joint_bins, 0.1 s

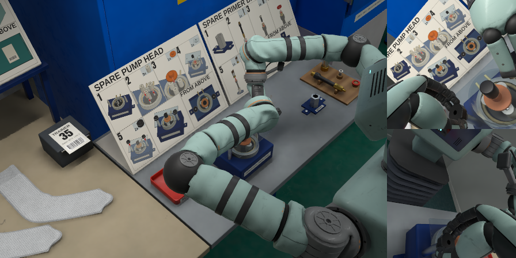R joints 93 46 -70 80 163 -105 -48, 477 -69 132, -1 1 -100, -70 71 1, 19, tips 14 23 105, 20 54 105, 5 56 105. L joints 105 49 -82 119 95 -103 133, 478 52 133, 1 0 -100, -100 -8 -1, 22, tips 13 -22 105, 20 -57 105, 5 -58 105. Torso joints 227. Base. Camera -151 780 1160, 51 -48 -71, -70 -71 -3

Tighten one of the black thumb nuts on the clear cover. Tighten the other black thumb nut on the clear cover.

128 128 128 129 128 128 128 5 128 130 126 128 126 127 128 127 128 128 128 128 128 128 128 128 7 130 116 117 127 135 124 128 135 123 128 128 128 128
